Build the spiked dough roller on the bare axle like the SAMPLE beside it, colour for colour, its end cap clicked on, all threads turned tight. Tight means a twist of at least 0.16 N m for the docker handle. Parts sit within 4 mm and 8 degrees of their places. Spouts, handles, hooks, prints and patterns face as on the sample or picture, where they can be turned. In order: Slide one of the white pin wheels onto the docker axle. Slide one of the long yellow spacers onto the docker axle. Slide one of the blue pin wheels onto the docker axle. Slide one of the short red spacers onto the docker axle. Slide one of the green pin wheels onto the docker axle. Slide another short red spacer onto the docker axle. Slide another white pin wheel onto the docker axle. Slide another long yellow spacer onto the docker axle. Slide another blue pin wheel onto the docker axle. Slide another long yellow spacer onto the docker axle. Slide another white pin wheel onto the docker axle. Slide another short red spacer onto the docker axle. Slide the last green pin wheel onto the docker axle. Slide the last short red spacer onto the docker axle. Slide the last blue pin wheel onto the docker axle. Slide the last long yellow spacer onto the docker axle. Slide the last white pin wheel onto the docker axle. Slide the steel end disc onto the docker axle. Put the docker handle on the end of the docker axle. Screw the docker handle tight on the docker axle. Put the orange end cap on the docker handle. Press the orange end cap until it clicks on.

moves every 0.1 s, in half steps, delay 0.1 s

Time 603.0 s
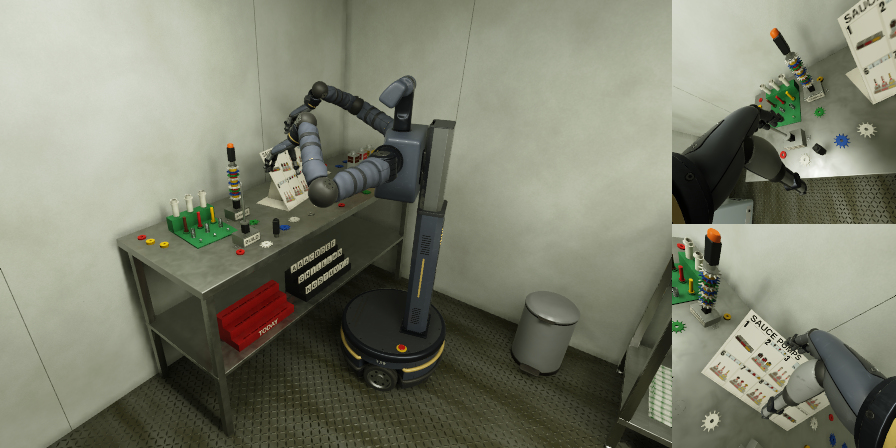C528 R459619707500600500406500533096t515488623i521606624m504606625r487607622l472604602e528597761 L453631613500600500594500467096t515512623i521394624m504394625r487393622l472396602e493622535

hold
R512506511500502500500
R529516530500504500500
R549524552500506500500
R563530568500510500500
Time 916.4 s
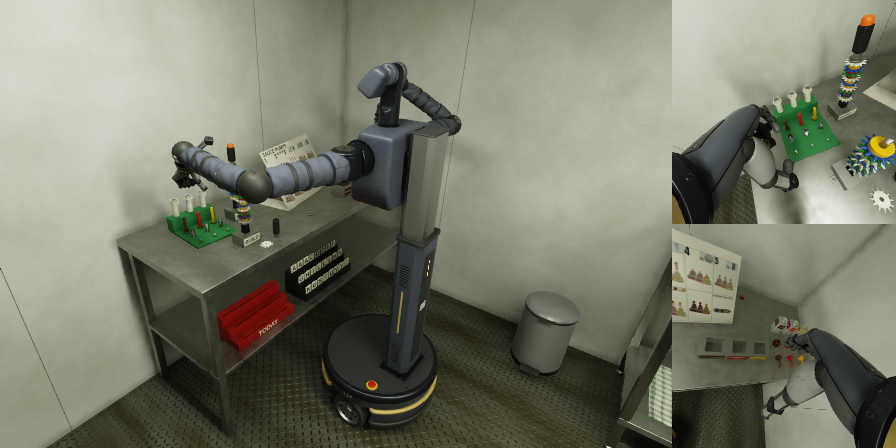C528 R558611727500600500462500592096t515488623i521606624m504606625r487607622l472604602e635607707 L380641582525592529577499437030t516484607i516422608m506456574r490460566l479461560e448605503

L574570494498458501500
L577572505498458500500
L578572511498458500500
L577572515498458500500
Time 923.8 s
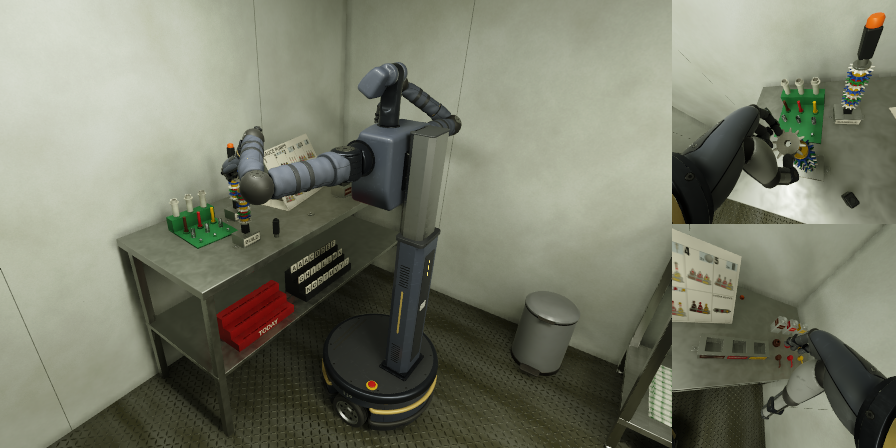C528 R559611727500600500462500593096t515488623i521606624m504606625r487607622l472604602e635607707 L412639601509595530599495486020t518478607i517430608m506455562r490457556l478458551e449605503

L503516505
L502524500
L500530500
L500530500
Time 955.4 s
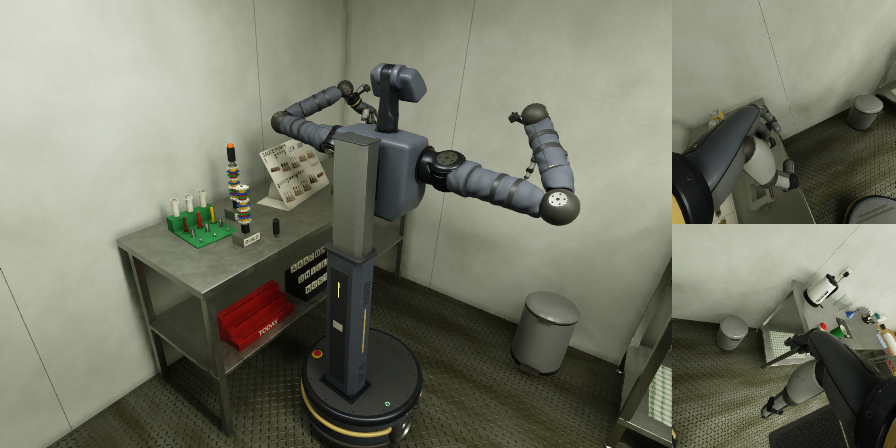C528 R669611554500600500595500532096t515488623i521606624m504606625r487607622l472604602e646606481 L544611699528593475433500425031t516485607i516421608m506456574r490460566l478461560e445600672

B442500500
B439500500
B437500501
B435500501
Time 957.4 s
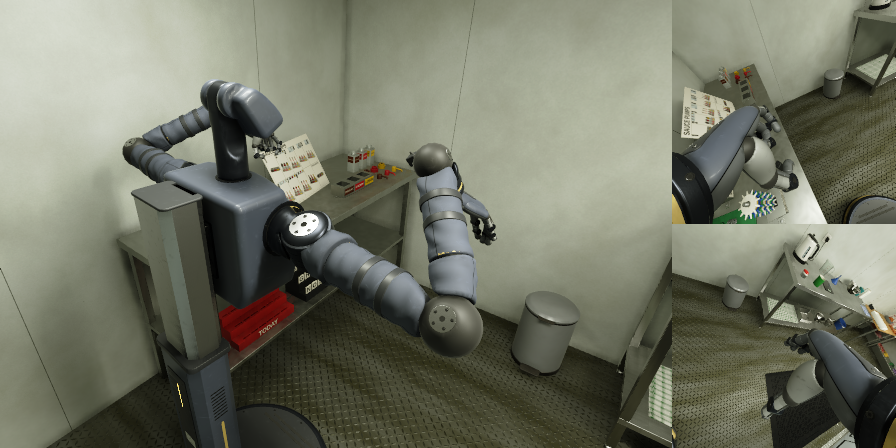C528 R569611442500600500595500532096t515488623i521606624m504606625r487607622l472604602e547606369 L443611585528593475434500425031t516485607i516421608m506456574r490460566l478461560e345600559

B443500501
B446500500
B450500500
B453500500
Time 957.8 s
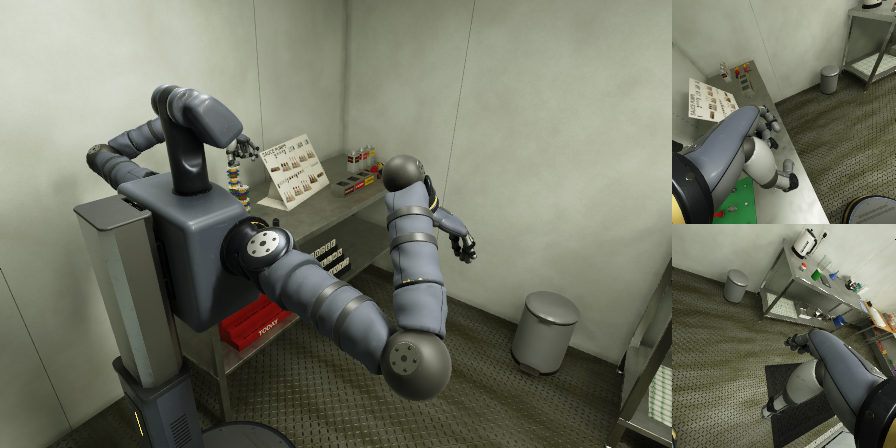C528 R553611423500600500595500533096t515488623i521606624m504606625r487607622l472604602e530606349 L426611566528593475434500425031t516485607i516421608m506456574r490460566l478461560e328600539

B457500501
B461500501
B465500500
B469500500
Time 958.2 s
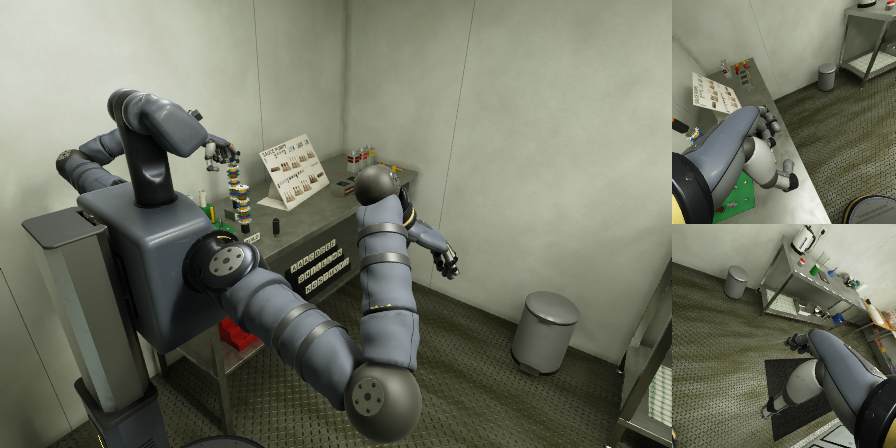C528 R541611409500600500595500533096t515488623i521606624m504606625r487607622l472604602e518606335 L413611552528593476434500425031t516485607i516421608m506456574r490460566l478461560e315600524

B474500500
B479500500
B483500500
B488500500
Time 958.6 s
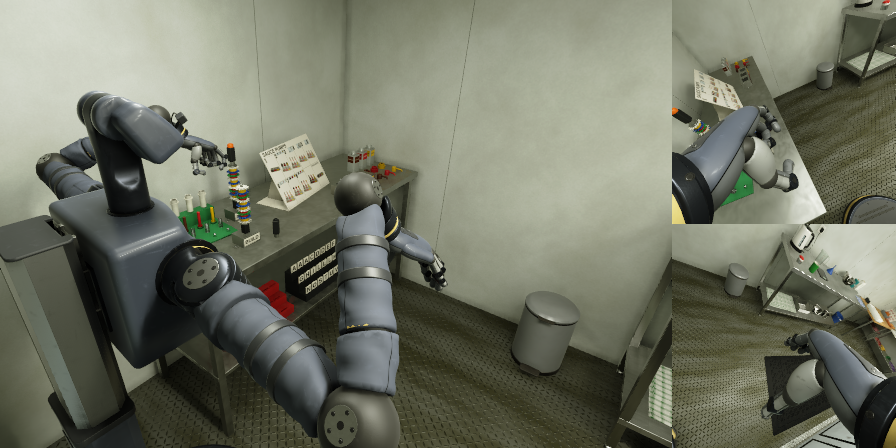C528 R533611401500600500595500533096t515488623i521606624m504606625r487607622l472604602e510606326 L406611544528593476434500425031t516485607i516421608m506456574r490460566l478461560e307600515

B493500500
B497500501
B500500505
B501500513
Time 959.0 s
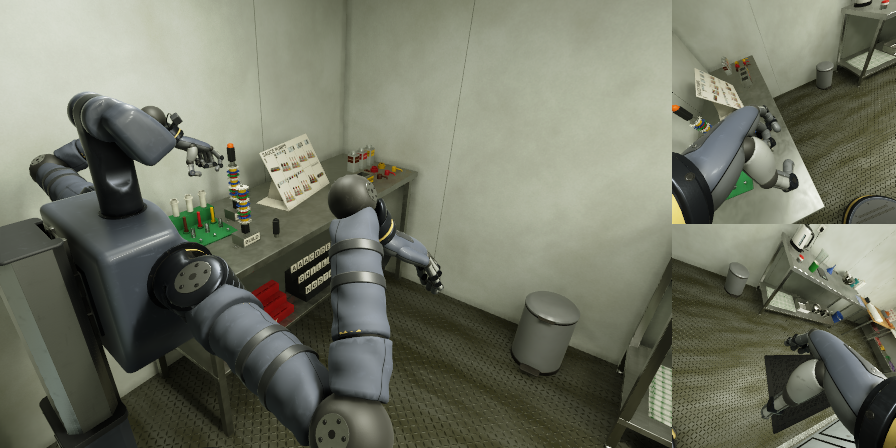C528 R532611399500600500594500533096t515488623i521606624m504606625r487607622l472604602e507606323 L404611542528593476435500424031t516485607i516421608m506456574r490460566l478461560e304600512

B500500524
R498500501 B500500533
L494500499 B500500541
B500500548
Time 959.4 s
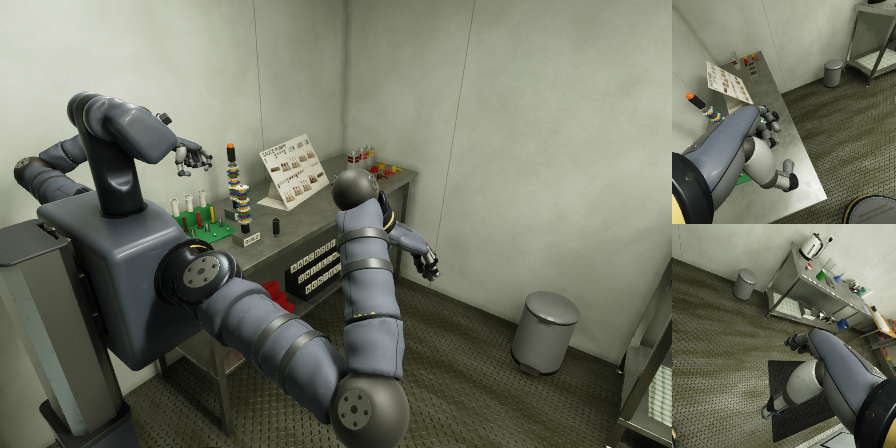C528 R532611410500600500591500540096t515488623i521606624m504606625r487607622l472604602e513606331 L393611542530593478441500419031t516485607i516421608m506456574r490460566l478461560e298600506

B500500555
R500500502 B500500561
B500500567
B500500572
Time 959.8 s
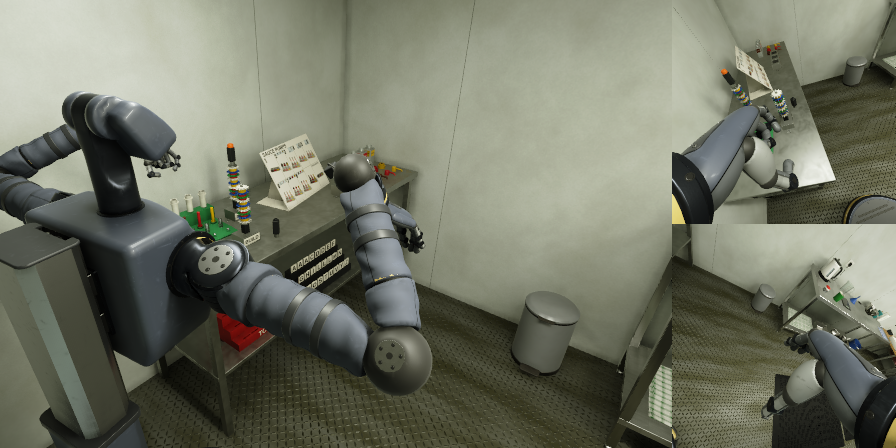C528 R529611434500600500583500556096t515488623i521606624m504606625r487607622l472604602e524606351 L369612540534593484456500410031t516485607i516421608m506456574r490460566l478461560e282598487

R500498500 L498498500 B500500575
L498498500500498500500 B500500578
R500500500 B500500579
B500500580
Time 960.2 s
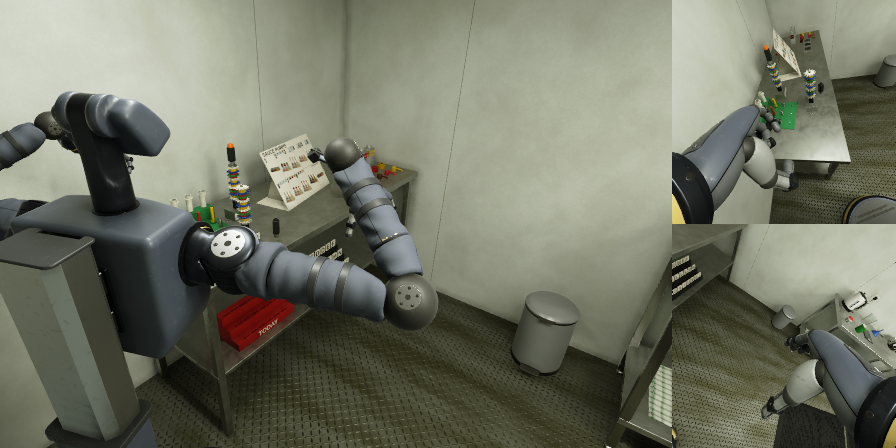C528 R519611465500600500567500574096t515488623i521606624m504606625r487607622l472604602e533606382 L339611530537593492479500402031t516485607i516421608m506456574r490460566l478461560e267598459

B500500579
B500500578
B500500575
B500500571
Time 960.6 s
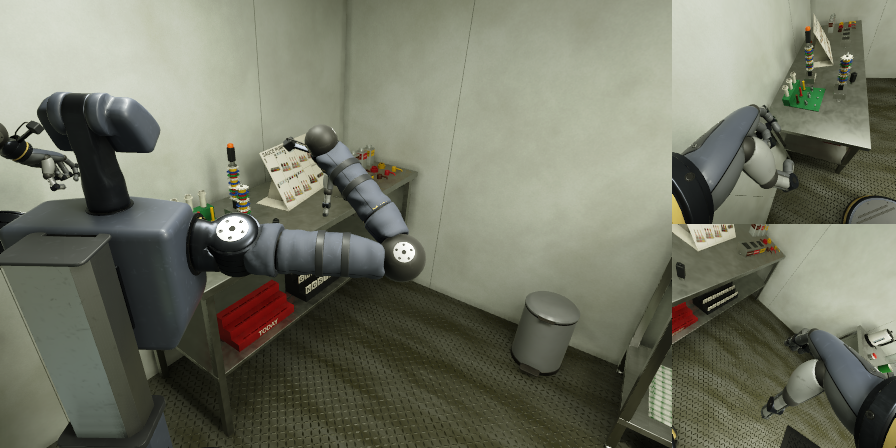C528 R501611493500600500548500588096t515488623i521606624m504606625r487607622l472604602e535606416 L311611512538593501503500400031t516485607i516421608m506456574r490460566l478461560e258598425

B500500566
B500500560
B500500554
B500500547
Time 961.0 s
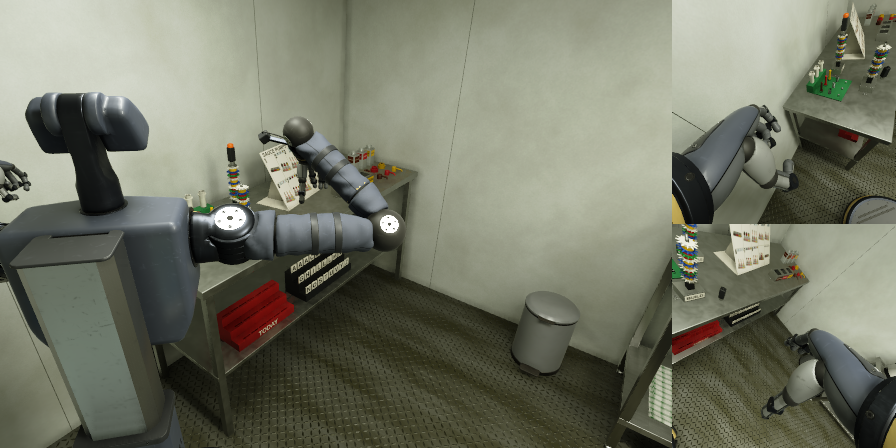C528 R482611512500600500529500596096t515488623i521606624m504606625r487607622l472604602e530606445 L291611493537593509523500403031t516485607i516421608m506456574r490460566l478461560e257598396

R502500499 L502500500 B500500539
B500500530
B500500521
L502500500500502500500 B500500512
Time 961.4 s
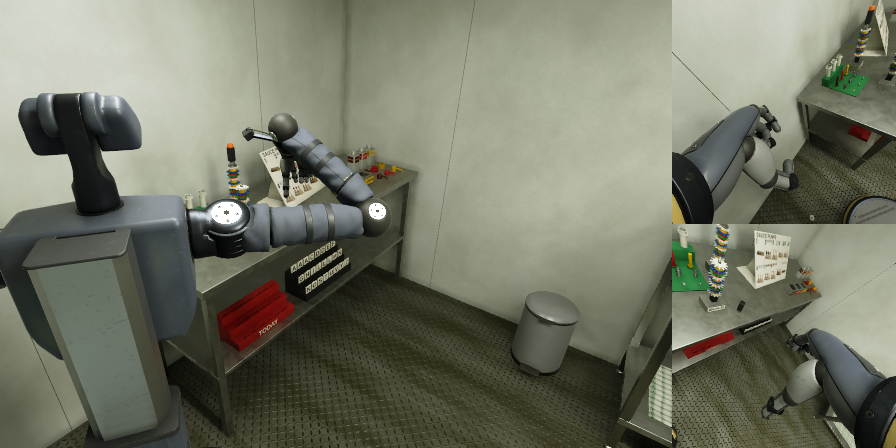C528 R470611521500600500518500598096t515488623i521606624m504606625r487607622l472604602e524606461 L283611481535593513534500406031t516485607i516421608m506456574r490460566l478461560e259599379

R502500499 L501500502
hold
hold
hold
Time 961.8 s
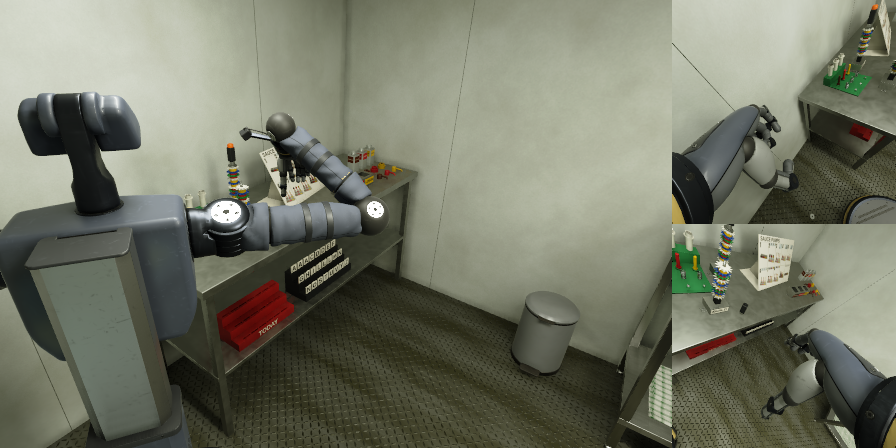C528 R469611521500600500517500599096t515488623i521606624m504606625r487607622l472604602e523606463 L282611479535593513534500406031t516485607i516421608m506456574r490460566l478461560e260599377

hold
R500502500 L500502500
R500508500e500508500 L500508500e500508500
R500514500e500514502 L500514500e500516500
R500520500e500520502 L500520500e500522500
R500526500e500526502 L500526500e500528500
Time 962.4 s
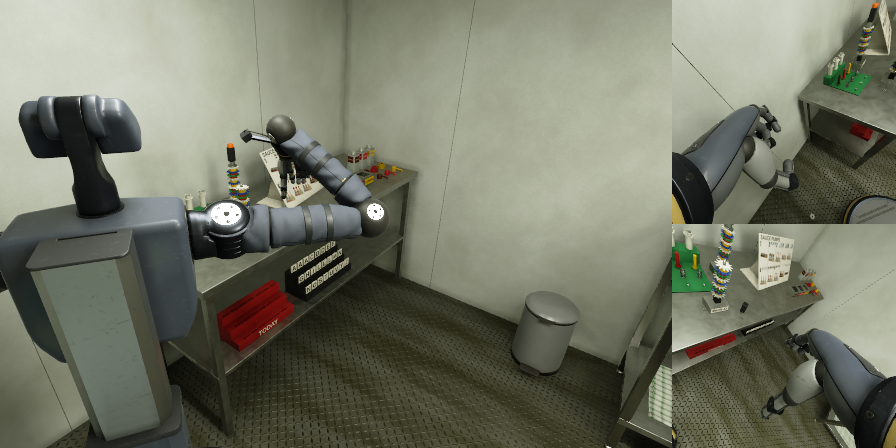C528 R469613521500600500517500599096t515488623i521606624m504606625r487607622l472604602e523608463 L282613479535593513534500406031t516485607i516421608m506456574r490460566l478461560e260601377

R500532500e500532502 L500532500e500534500
R500536500e500538502 L500536500e500540500
R500542500e500542500 L500542500e500542498
R500548500e500546498 L500548500e501540494
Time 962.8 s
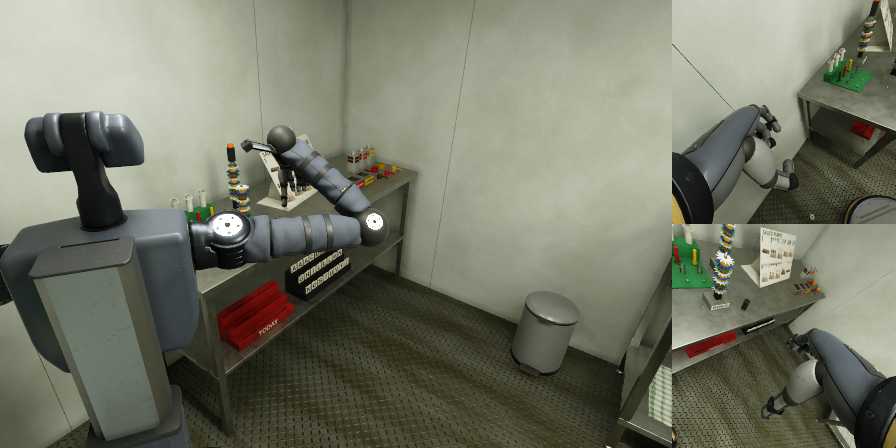C528 R469620521500600500517500599096t515488623i521606624m504606625r487607622l472604602e523615463 L282620480535593513534500406031t516485607i516421608m506456574r490460566l478461560e260608377

R500554500e501548494 L500552498e504534491
R500552500e501548494 L500552498e504534491
R500546500e500546498 L500548500e501540496
R500542500e500542498 L500544500e500540498
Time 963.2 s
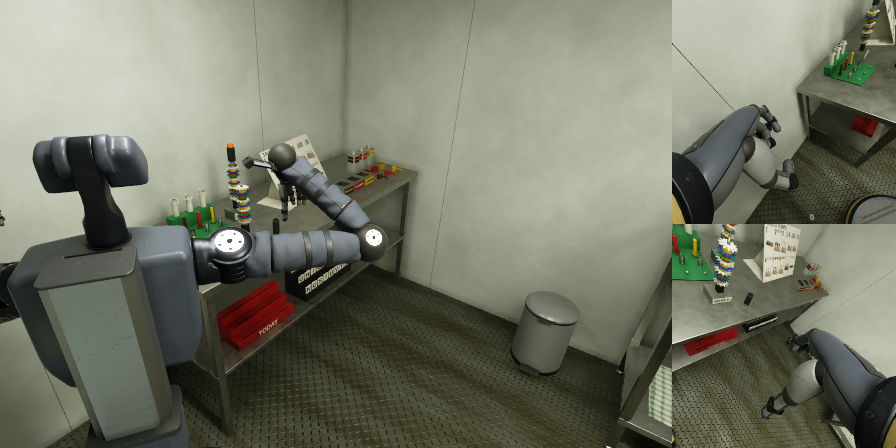C528 R469631521500600500517500599096t515488623i521606624m504606625r487607622l472604602e524626462 L282632479535593513534500406031t516485607i516421608m506456574r490460566l478461560e260616376

R500538500e500538500 L500538500e500540500
R500538498e500538500 L500538500e500540502
R500540498e500540500 L500540500e500540500
R500542500e500542500 L500542500e500540498
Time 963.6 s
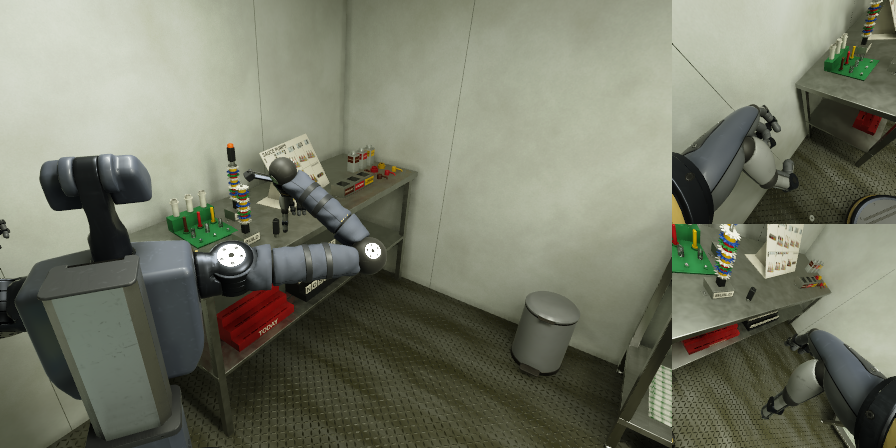C528 R469640521500600500517500599096t515488623i521606624m504606625r487607622l472604602e524635462 L282641479535593513534500406031t516485607i516421608m506456574r490460566l478461560e260625376

R502540500e500542502 L500540500e500544500
R500540500e500542502 L500540500e500546502
R500544500e500544500 L500544500e500546500
R500546500e500544500 L500544500e500544498
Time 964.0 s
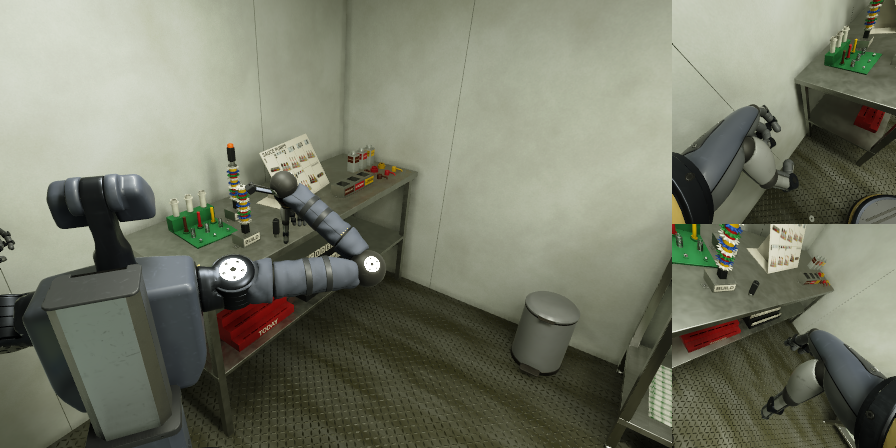C528 R469650521500600500517500599096t515488623i521606624m504606625r487607622l472604602e524644462 L282650480535593513534500406031t516485607i516421608m506456574r490460566l478461560e260635376

R500546500e500544500 L500544498e500544498
R500544500e500544500 L500546498e500544498
R500542500e500544500 L500542500e500544500
R500542500e500544500 L500542500e500542500
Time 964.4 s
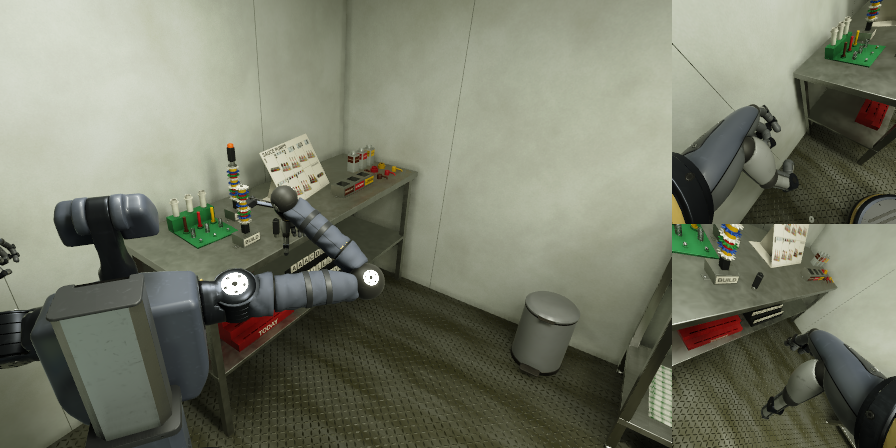C528 R469660521500600500517500599096t515488623i521606624m504606625r487607622l472604602e524654462 L282661479535593513534500406031t516485607i516421608m506456574r490460566l478461560e260645375

R500540500e500542502 L500542500e500546502
R500542500e500544500 L500542500e500546502
R500544500e500544500 L500546500e500544500
R500546500e500544500 L500546500e500542498
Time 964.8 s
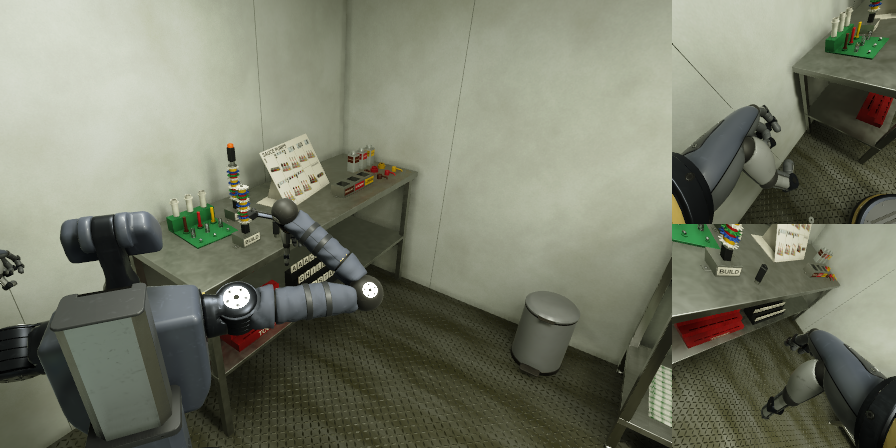C528 R469669521500600500517500599096t515488623i521606624m504606625r487607622l472604602e524664462 L282670479535593513534500406031t516485607i516421608m506456574r490460566l478461560e260654376

R500544500e500544500 L500544500e500542498
R500542500e500544500 L500542500e500542500
R500540500e500542502 L500540500e500546502
R500542500e500542500 L500542500e500544500
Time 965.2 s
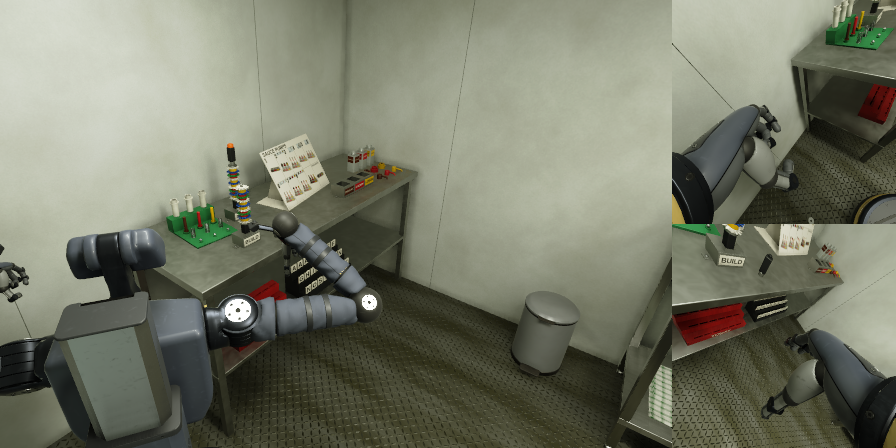C528 R469679521500600500517500599096t515488623i521606624m504606625r487607622l472604602e524674462 L282680479535593513534500406031t516485607i516421608m506456574r490460566l478461560e260664375

R500546500e500544498 L500546500e500542498
R500542500e500544500 L500542500e500544500
R500540500e500542500 L500540500e500546502
R500544500e500544500 L500544500e500544500
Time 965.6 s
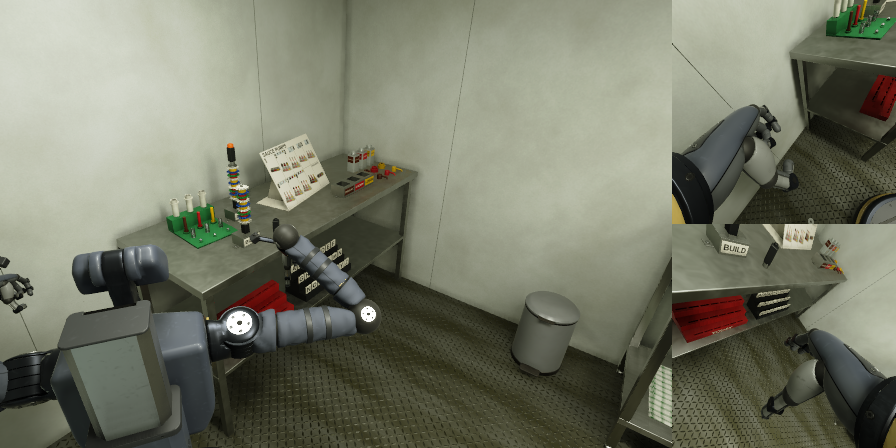C528 R469689521500600500517500599096t515488623i521606624m504606625r487607622l472604602e524683462 L282690480535593513534500406031t516485607i516421608m506456574r490460566l478461560e260674376

R500546500e500546500 L500544500e500544498
R500544500e500544500 L500542500e500546500
R500544500e500544500 L500544500e500546500
R500542500e500544502 L500544500e500548500
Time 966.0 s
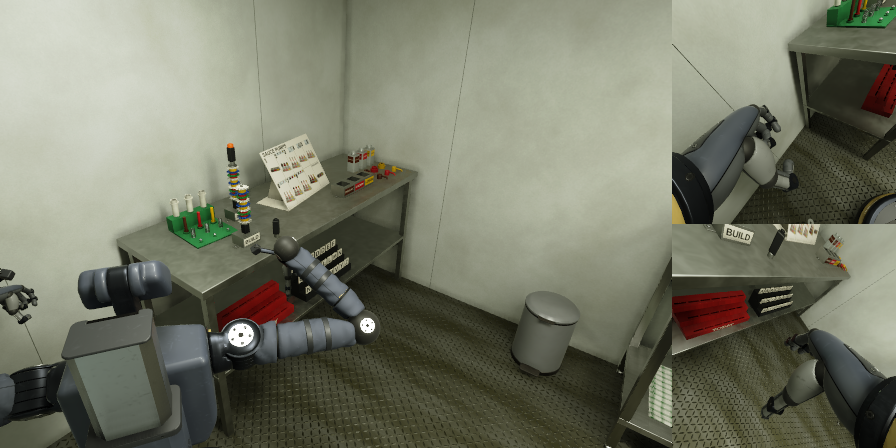C528 R469699521500600500517500599096t515488623i521606624m504606625r487607622l472604602e524693462 L282699480535593513534500406031t516485607i516421608m506456574r490460566l478461560e260684376

R500538500e499544504 L500540500e497552503
R500532500e499540506 L500532500e496556509
R500526500e499534506 L500526500e496548509
R500520500e499524504 L500522498e499530504
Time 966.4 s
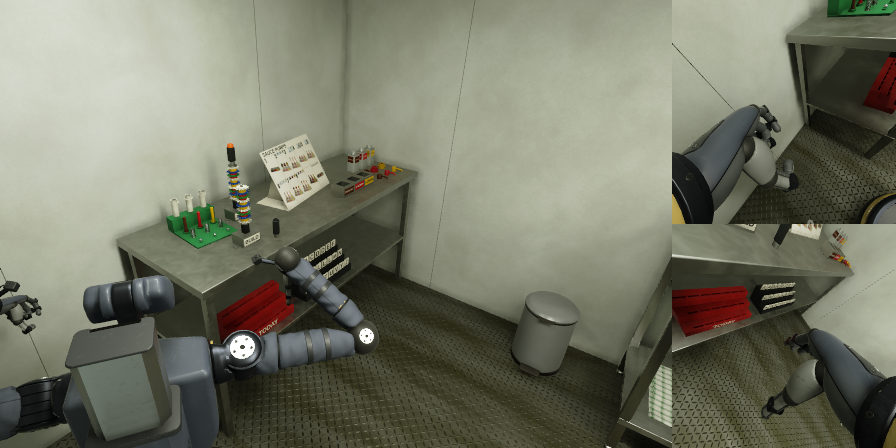C528 R469707521500600500517500599096t515488623i521606624m504606625r487607622l472604602e523703463 L282708480535593513534500406031t516485607i516421608m506456574r490460566l478461560e260695377

R500516500e500514500 L500514500e500516500
Re500508498 L500508500e500506500
Le500500498
hold
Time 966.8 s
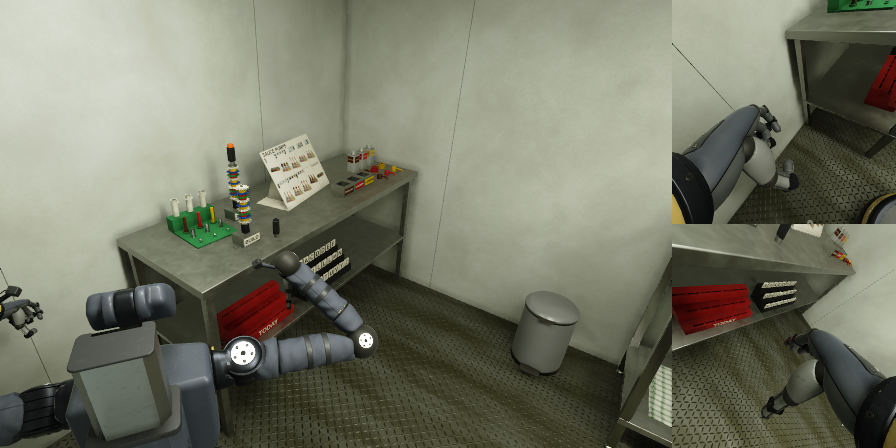C528 R469710522500600500517500599096t515488623i521606624m504606625r487607622l472604602e523706464 L282711479535593513534500406031t516485607i516421608m506456574r490460566l478461560e260700377

hold
R500504498 L500504500e500502500
R500514498e500512498 L500512500e500512500
R500524500e500524500 L500522500e500524500
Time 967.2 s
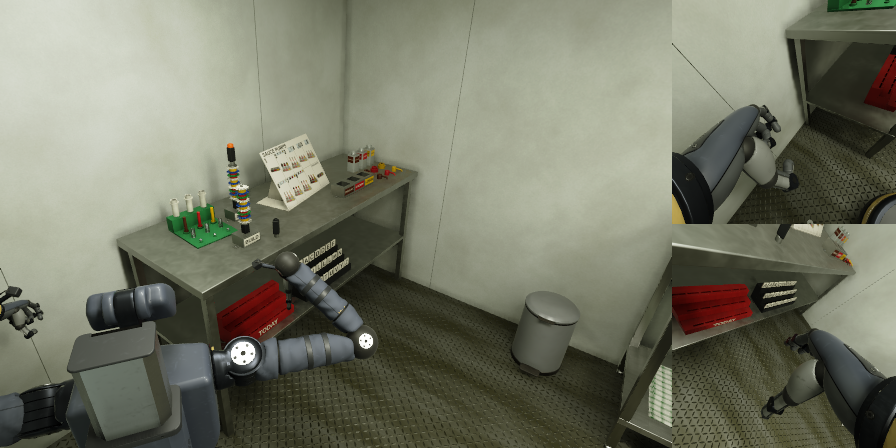C528 R469711521500600500517500599096t515488623i521606624m504606625r487607622l472604602e523707463 L282712479535593513534500406031t516485607i516421608m506456574r490460566l478461560e260700377

R500534502e500534502 L500534500e500536500
R500544500e500542500 L500544500e500542498
R500552500e501548496 L500552500e504536491
R500556500e502548492 L500556500e505530487
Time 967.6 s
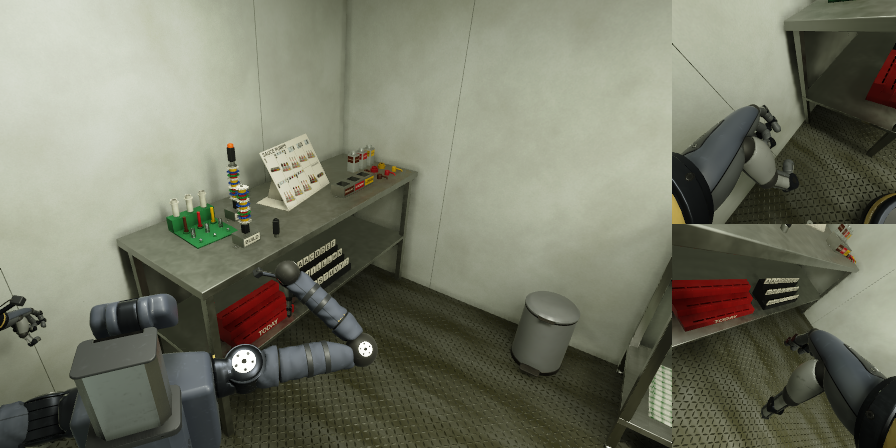C528 R469720521500600500517500599096t515488623i521606624m504606625r487607622l472604602e523714463 L282721480535593513534500406031t516485607i516421608m506456574r490460566l478461560e260706377

R500552500e501546494 L500552500e504536491
R500544500e500544500 L500546500e500544498
R500540500e500544502 L500542500e500548502
R500544500e500544500 L500544500e500546500
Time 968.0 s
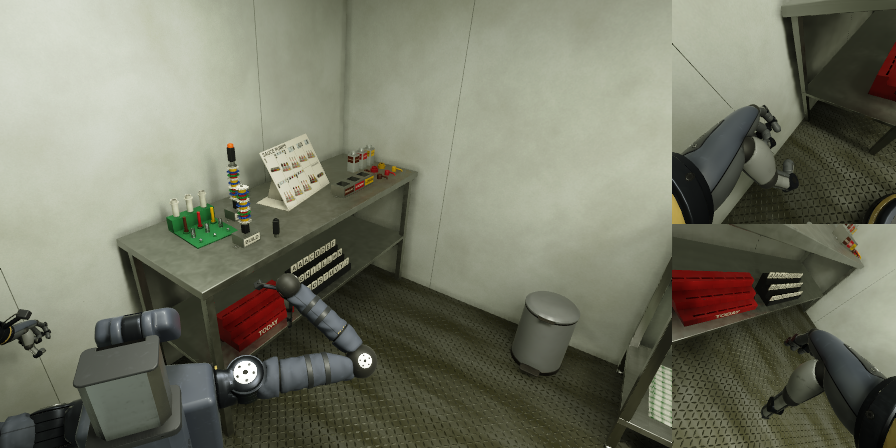C528 R469731521500600500517500599096t515488623i521606624m504606625r487607622l472604602e524724462 L282732480535593513534500406031t516485607i516421608m506456574r490460566l478461560e260715376

R500544500e500544500 L500544500e500546500
R500544500e500546500 L500542500e500546500
R500544500e500546500 L500544500e500546500
R502544500e500546500 L500546500e500544498
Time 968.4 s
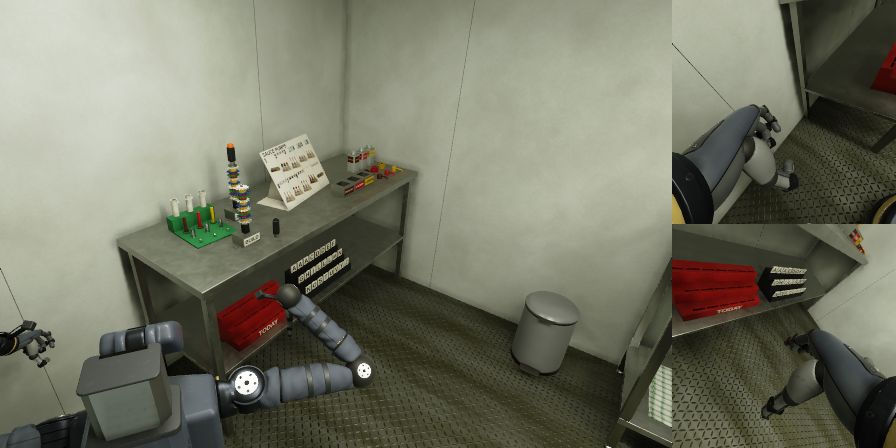C528 R469741521500600500517500599096t515488623i521606624m504606625r487607622l472604602e524734462 L282742480535593513534500406031t516485607i516421608m506456574r490460566l478461560e260725376

R500544500e500546500 L500544500e500544498
R500544500e500544500 L500542498e500546500
R500538500e499542504 L500538500e497554505
R500526500e498536508 L500528500e495556513
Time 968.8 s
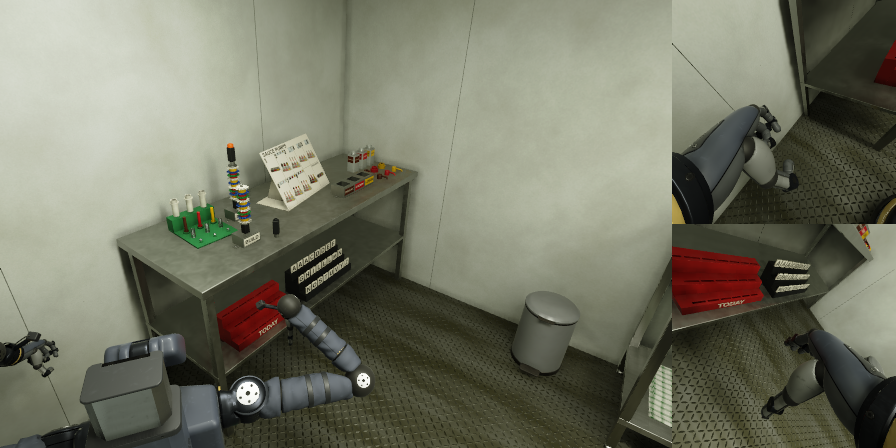C528 R469751521500600500517500599096t515488623i521606624m504606625r487607622l472604602e524744462 L282751479535593513534500406031t516485607i516421608m506456574r490460566l478461560e260735376

R500514500e499522506 L500516500e496534509
Le498510501
L500500500
hold
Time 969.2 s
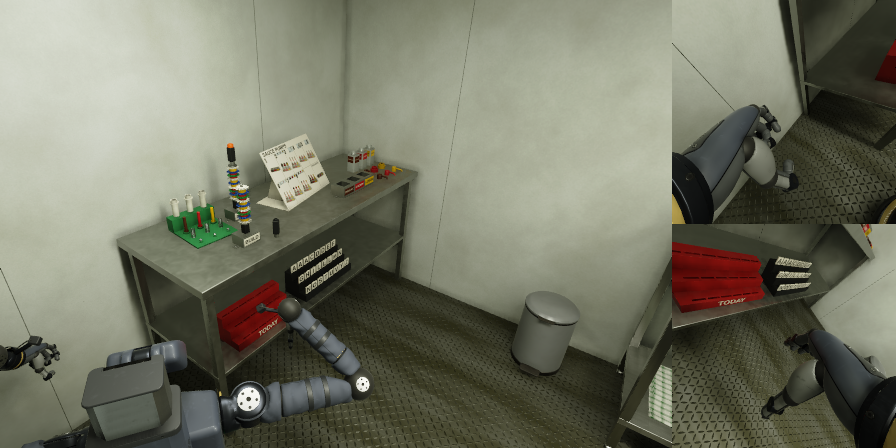C528 R469753521500600500517500599096t515488623i521606624m504606625r487607622l472604602e523749464 L282754479535593513534500406031t516485607i516421608m506456574r490460566l478461560e260743377

hold
hold
L502526500500502500500
L502556500500506500500
L502580499500510500500
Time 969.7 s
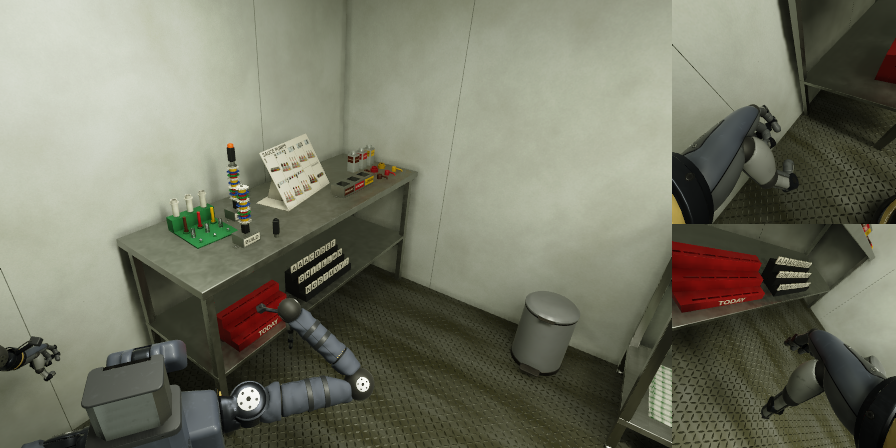C528 R469753521500600500517500599096t515488623i521606624m504606625r487607622l472604602e523749463 L282756480535593513534500406031t516485607i516421608m506456574r490460566l478461560e260740376

L500594500500514500500
L497602497500516500500
L494602492500518500500
L493600488502518500500
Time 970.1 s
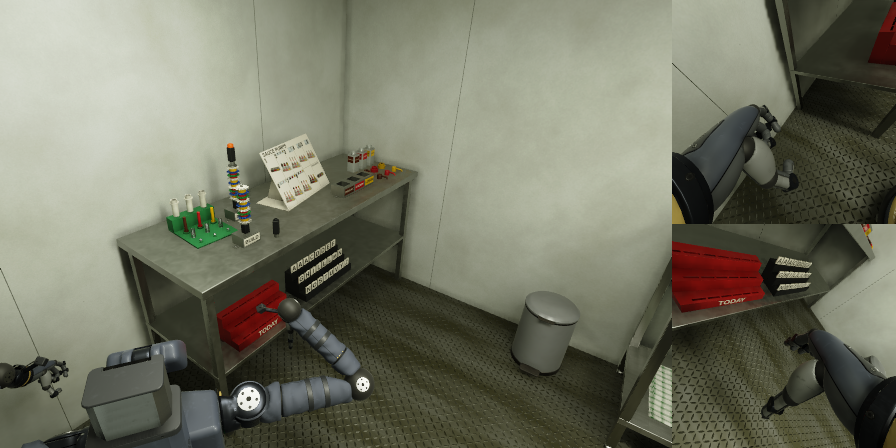C528 R469753521500600500517500599096t515488623i521606624m504606625r487607622l472604602e523749463 L282776479537593509524500403031t516485607i516421608m506456574r490460566l478461560e263735371

L493602486502520500500
L492602482500522500500
L493600480500522500500
L492598475500522500500
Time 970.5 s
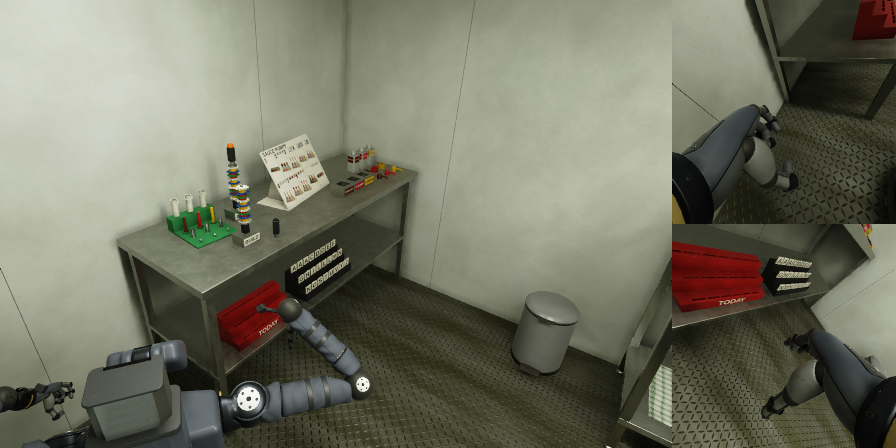C528 R469753521500600500517500599096t515488623i521606624m504606625r487607622l472604602e523749463 L281799476538593503508500400031t516485607i516421608m506456574r490460566l478461560e262737372

L493596471500524502500
L494596467500526502500
L496596466500526500500
L497596464500526500500
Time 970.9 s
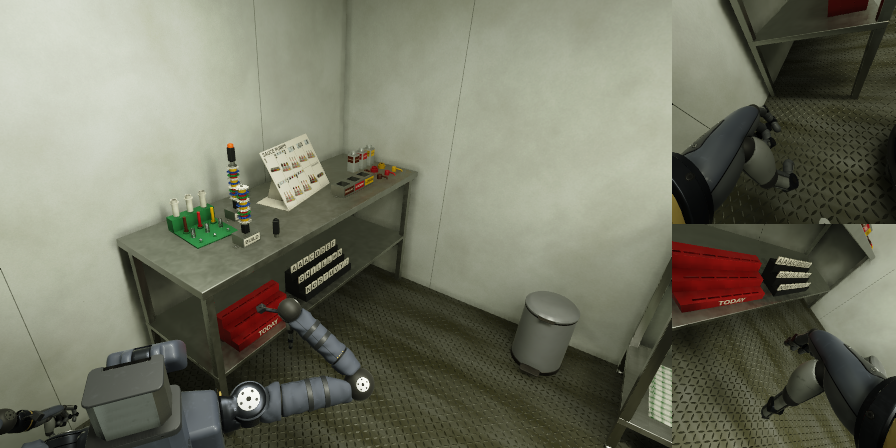C528 R469753521500600500517500599096t515488623i521606624m504606625r487607622l472604602e523749463 L279821469538593496490500400031t516485607i516421608m506456574r490460566l478461560e260743376

L497594462501524502500
L495594462501524502500
L496592460500526500500
L499592456500524500500
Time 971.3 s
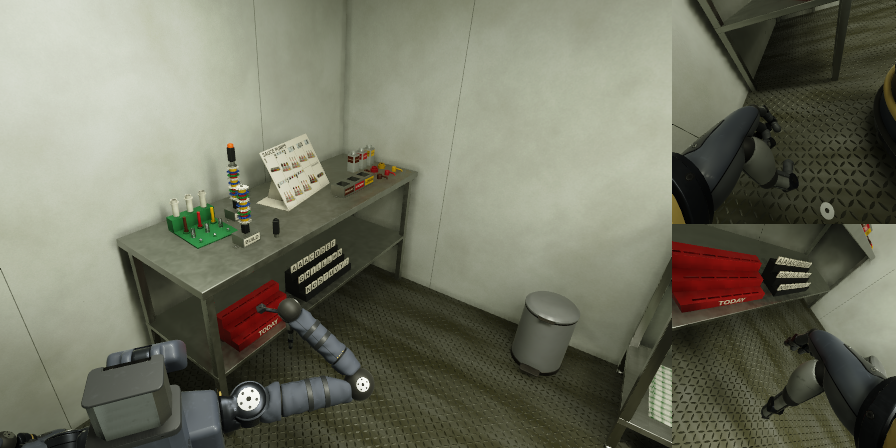C528 R469753521500600500517500599096t515488623i521606624m504606625r487607622l472604602e523749463 L278842461536593490472500404031t516485607i516421608m506456574r490460566l478461560e259752380

L499592454500522502500
L499590454500522502500
L499590454500522500500
L500590452500520500500
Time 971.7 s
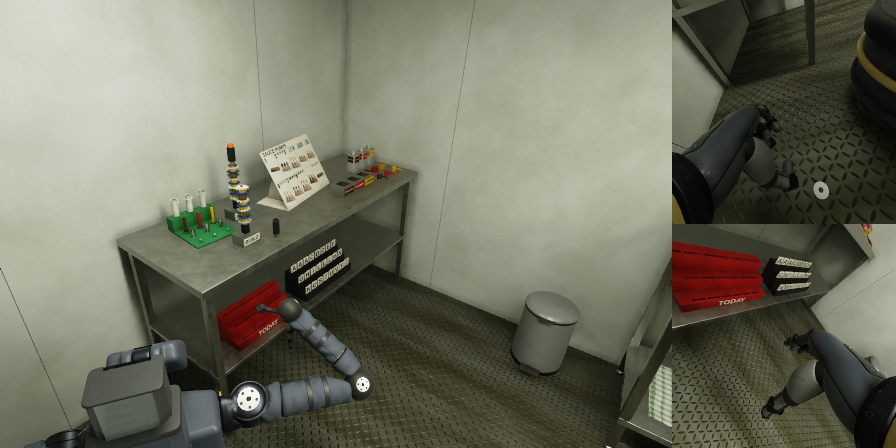C528 R469753521500600500517500599096t515488623i521606624m504606625r487607622l472604602e523749463 L278863451534593483455500411031t516485607i516421608m506456574r490460566l478461560e259763384

L502588451500518502500
L502586451500516502500
L502584453500514500500e519554515
L502566461500510500500e515542514
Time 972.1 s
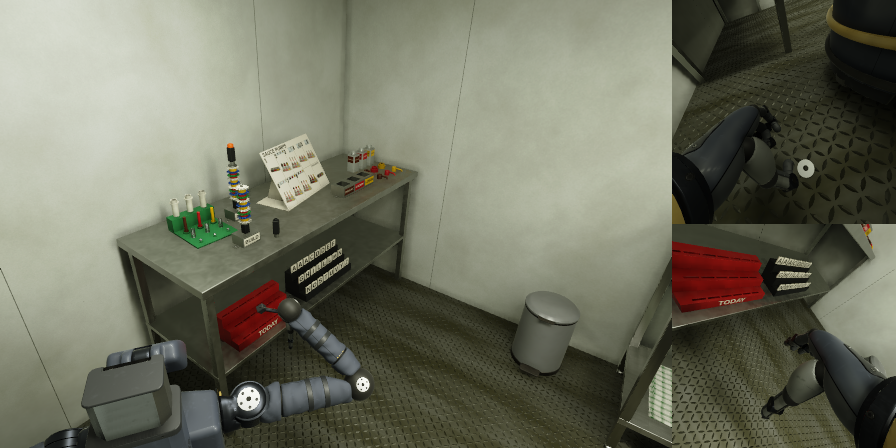C528 R469753521500600500517500599096t515488623i521606624m504606625r487607622l472604602e523749463 L278882439531593478443500418031t516485607i516421608m506456574r490460566l478461560e262777387

L500542475500506502500
L500522485500504502500
L501512494
hold
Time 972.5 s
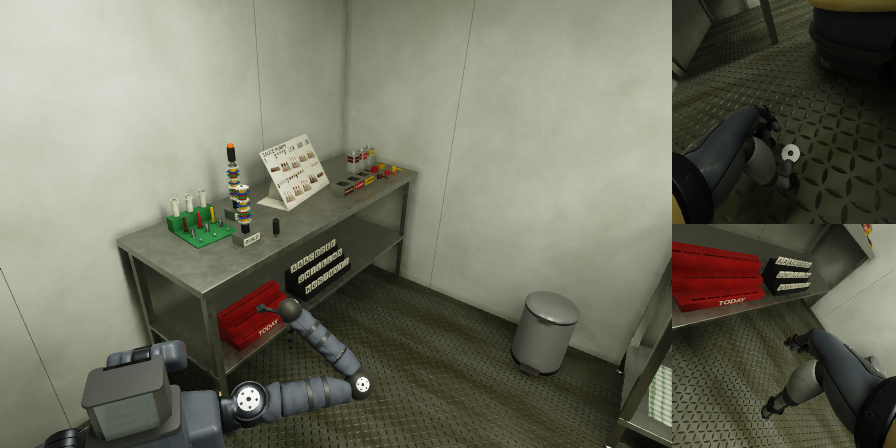C528 R469753521500600500517500599096t515488623i521606624m504606625r487607622l472604602e523749463 L278893433530593477438500421031t516485607i516421608m506456574r490460566l478461560e265784389

hold
hold
L498500500
hold
hold
